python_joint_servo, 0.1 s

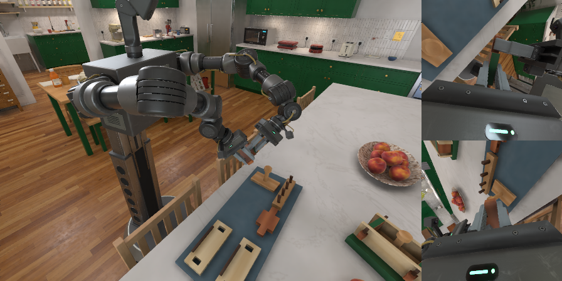R joints 109 14 -120 117 -48 -38 -108, 576 -47 171, 65 28 -71, -65 -29 -70, 24. L joints 99 5 -122 55 -43 70 105, 575 6 181, -48 -56 -67, -65 -29 71, 15. Torso joints 831. Base. Camera 698 -657 667, -35 75 -56, 91 43 1
right.servo_j([1.898, 0.248, -2.087, 2.042, -0.837, -0.659, -1.884])
right.gripper.move(0.024)
left.servo_j([1.732, 0.083, -2.124, 0.957, -0.745, 1.226, 1.838])
left.gripper.move(0.015)
torso.move(0.831)
base.move(0.000, 0.000, 0.000)

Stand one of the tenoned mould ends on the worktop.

right.servo_j([1.897, 0.248, -2.088, 2.043, -0.837, -0.665, -1.883])
right.gripper.move(0.000)
left.servo_j([1.732, 0.081, -2.126, 0.955, -0.745, 1.227, 1.838])
left.gripper.move(0.000)
